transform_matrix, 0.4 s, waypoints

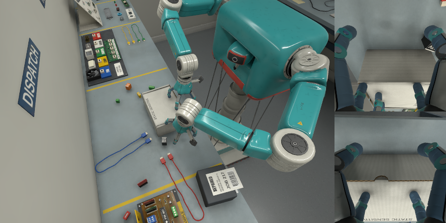R 407 38 89, 11 1 -99, 69 72 8, 100, tips 0 -57 123, 56 0 123, 0 56 123, -59 0 123. L 471 183 82, 1 -29 -96, 69 69 -20, 120, tips 0 66 123, 66 0 124, 0 -67 123, -66 0 123. Base. Camera 633 545 761, -17 -56 -81, -93 35 -5
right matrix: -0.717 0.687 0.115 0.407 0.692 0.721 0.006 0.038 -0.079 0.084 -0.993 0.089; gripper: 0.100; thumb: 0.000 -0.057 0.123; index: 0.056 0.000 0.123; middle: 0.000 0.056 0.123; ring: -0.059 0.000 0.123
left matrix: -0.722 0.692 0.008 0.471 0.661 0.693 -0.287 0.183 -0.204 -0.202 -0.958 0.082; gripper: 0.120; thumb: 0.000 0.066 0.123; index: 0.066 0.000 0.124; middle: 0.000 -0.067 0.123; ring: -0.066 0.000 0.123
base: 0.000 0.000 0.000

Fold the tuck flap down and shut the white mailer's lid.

right matrix: -0.779 0.621 0.090 0.413 0.624 0.782 0.006 0.036 -0.066 0.060 -0.996 0.104; gripper: 0.076; thumb: 0.000 -0.045 0.123; index: 0.043 0.000 0.123; middle: 0.000 0.044 0.123; ring: -0.045 0.000 0.123
left matrix: -0.717 0.697 0.010 0.470 0.673 0.696 -0.251 0.186 -0.182 -0.173 -0.968 0.089; gripper: 0.094; thumb: 0.000 0.054 0.123; index: 0.055 0.000 0.123; middle: 0.000 -0.053 0.123; ring: -0.053 0.000 0.123
